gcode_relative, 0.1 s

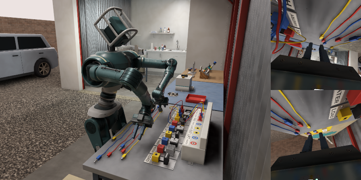R 335 -288 87, 0 -79 -62, 100 -2 3, 24. L 320 240 78, -2 76 -65, -100 -6 -5, 24. Base. Camera 695 -1114 603, -39 88 -28, 91 41 1

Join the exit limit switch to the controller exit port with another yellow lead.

T1 G91 G1 X-8.8 Y-7.6 Z-10.8 A-1.0 B0.4 C0.5 S23.7
T2 G91 G1 X-5.7 Y2.0 Z-8.7 A1.8 B0.8 C-0.5 S23.8
